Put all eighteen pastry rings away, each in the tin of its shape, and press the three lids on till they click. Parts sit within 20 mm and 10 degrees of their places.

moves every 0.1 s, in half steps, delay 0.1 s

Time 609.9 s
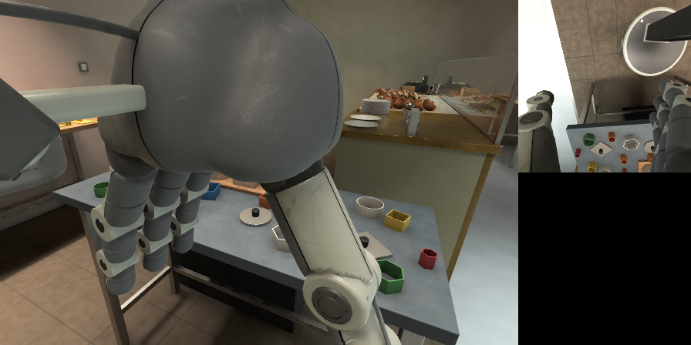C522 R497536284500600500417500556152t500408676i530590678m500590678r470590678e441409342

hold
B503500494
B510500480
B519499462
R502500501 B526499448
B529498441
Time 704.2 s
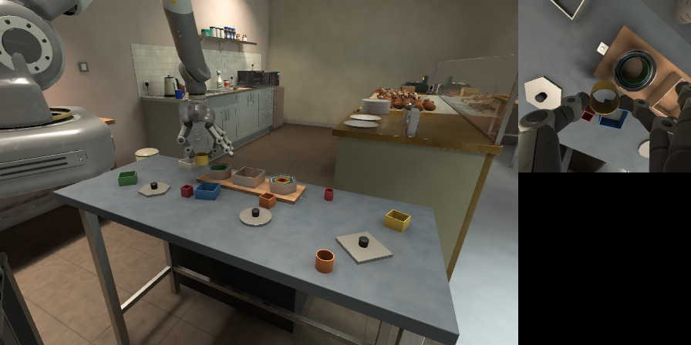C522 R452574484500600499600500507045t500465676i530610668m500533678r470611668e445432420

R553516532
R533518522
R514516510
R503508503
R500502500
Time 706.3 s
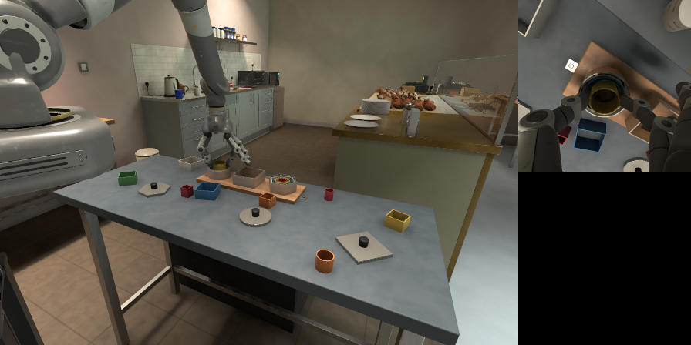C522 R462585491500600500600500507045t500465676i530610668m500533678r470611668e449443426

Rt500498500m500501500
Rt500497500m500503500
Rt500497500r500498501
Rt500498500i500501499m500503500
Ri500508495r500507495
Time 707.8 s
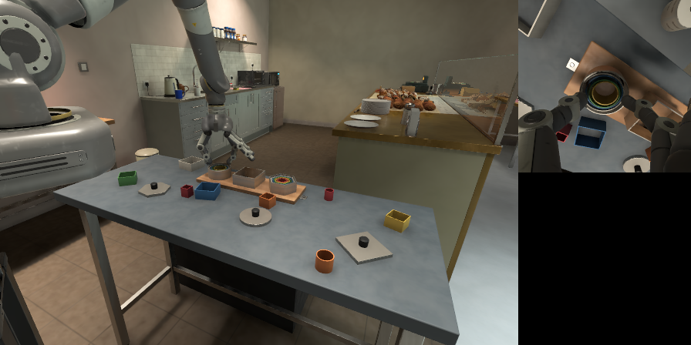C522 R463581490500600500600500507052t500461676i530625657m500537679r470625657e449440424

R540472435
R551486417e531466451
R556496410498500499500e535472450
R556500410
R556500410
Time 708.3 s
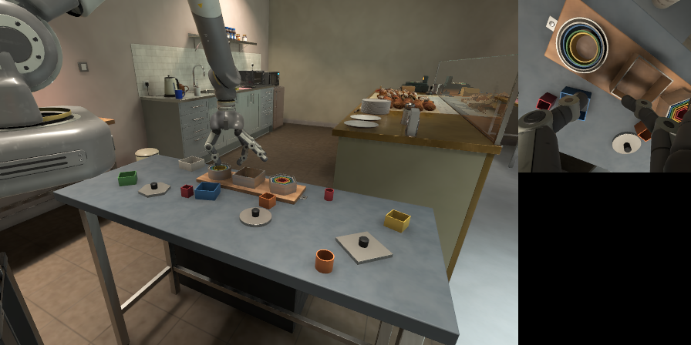C522 R476577468501600499600499507052t500461676i530625657m500537679r470625657e456430411

R556500408
R558498409
R556500408
R556500410
R556500410
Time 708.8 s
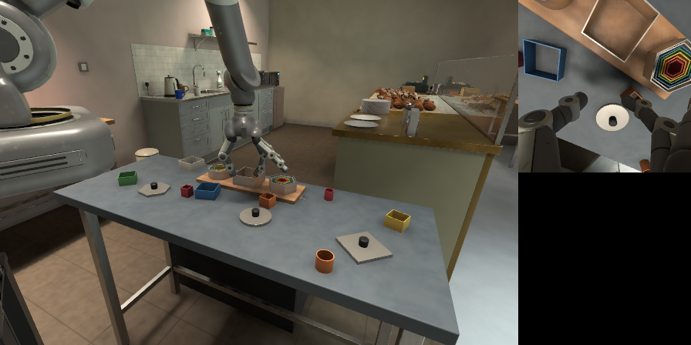C522 R492577443501600499600499507053t500461676i530625657m500537679r470625657e464426396

R557500411
R556500410
R556500410e531496436
R556500408e532500434
R556500408e526500441
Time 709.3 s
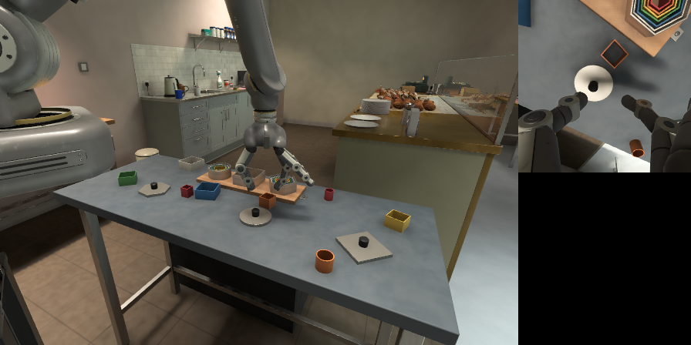C522 R508577418501600499600500507053t500461676i530625657m500537679r470625657e472424380

R556500410e523502444
R556500410500500500500e521504444
R558502409
R558504409
R556506410
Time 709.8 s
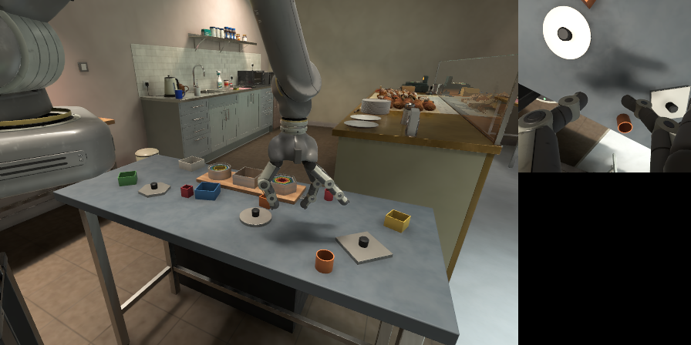C522 R523578392500600500600500507053t500461676i530625657m500537679r470625657e478426364

R555512412
R554520416
R547528426
R535534444
R521534464
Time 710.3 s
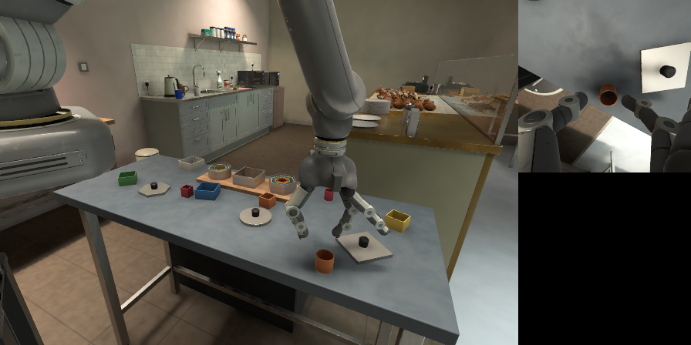C522 R536584371500600500600500507053t500461676i530625657m500537679r470625657e485433352

R509528482
R504516495
hold
R499500502
hold
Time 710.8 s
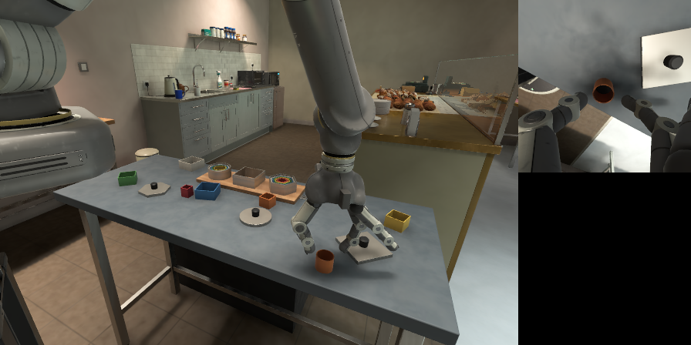C522 R538588369500600499600500507053t500461676i530625657m500537679r470625657e488436351

hold
R500508500t500502500m500497499r500499501
R500518500502500501500t500503500i500496504m500494499r500495505
R500524500t500501500i500499500m500497500r500500501
R500524500t500503499i500497503m500495499r500496503
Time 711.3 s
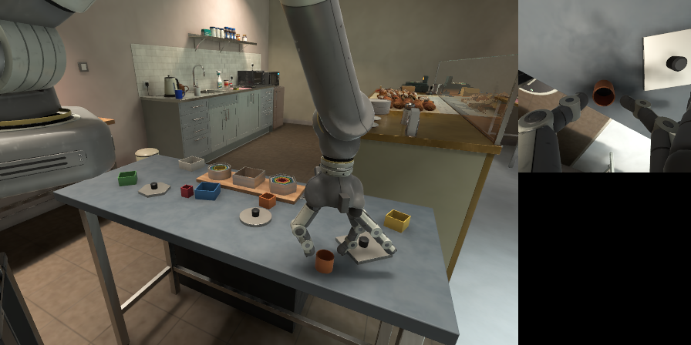C522 R538592369500600500600500507047t500463676i530623659m500533678r470623659e489438351

R498518499t500501500i500502498m500501500r500502498
R498510499m500501500r500503497
R500504500r500503497
Ri500503497r500505496
Ri500505496
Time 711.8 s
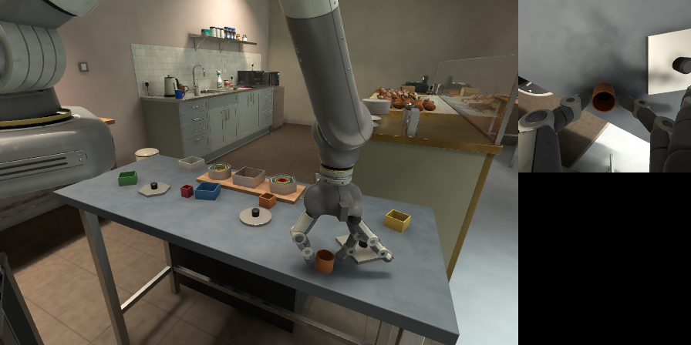C522 R538594369500600500600500507046t500464676i530621660m500533678r470620661e491440351

Rr500503497
Rt500504500i500503497m500496500r500503497
Rt500505500
Rt500505500m500496500
Rt500505500m500496500
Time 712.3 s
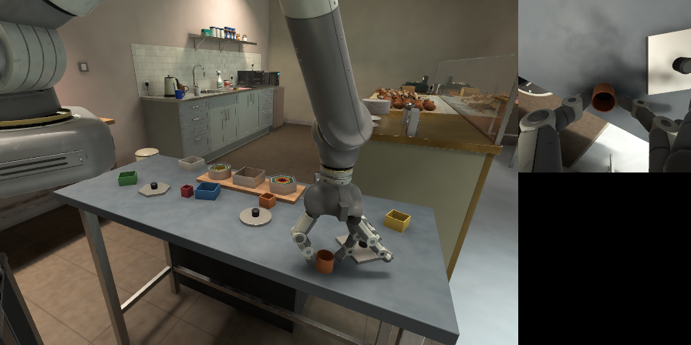C522 R538594369500600500600500507039t500468676i530625657m500530678r470620661e491440351

Rt500505500m500496500
Rt500501500m500499500
Rt500502499i500496504m500496499r500502498
Ri500493506r500499500
R500498500t500503499i500493506m500494499r500499501
R500488500i500495504m500495499r500499500
R500472500i500495504r500501499
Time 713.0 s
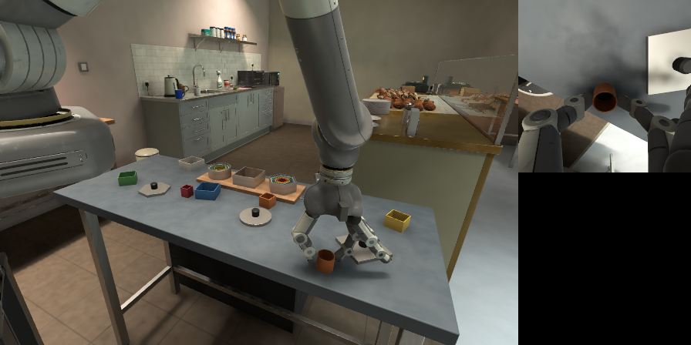C522 R538594369500600500600500507036t500470676i530619662m500528678r470617664e490439351

R497448503i500495504e477468487
R492430512r500495503
R479426536
R464436560
R452454578r500497502
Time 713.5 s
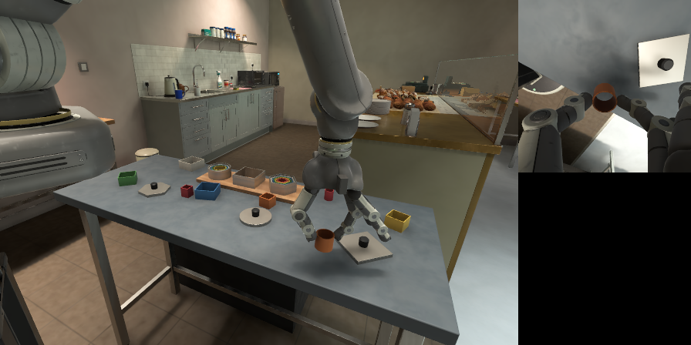C522 R534578374501600500600499507036t500470676i530614666m500528678r470612666e480427353

R449472583499500502500
R448486587
R447494589
R445498588
R445500588
